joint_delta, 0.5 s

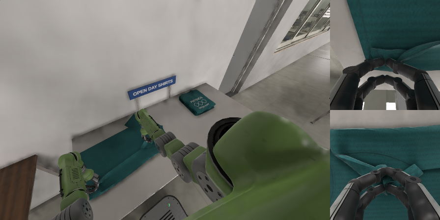R joints 0 31 12 41 139 120 49, 551 -200 860, -23 0 -97, -1 100 0, 0, tips 18 -3 146, 18 5 148, -18 8 144, -18 -7 144. L joints 6 16 27 40 128 134 -146, 460 248 847, -41 0 -91, 0 -100 0, 0, tips 18 8 143, 18 -8 143, -18 -5 142, -18 5 142. Torso joints 830. Base. Head -34 46. Camera 102 -45 1681, 57 -39 -72, -57 -82 0

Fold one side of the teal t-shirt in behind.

R499592403416562379566500t500532476i500451457m500459469r500540469 L500564435456527458530500t500474483i500538472m500535474r500465474 B500500500
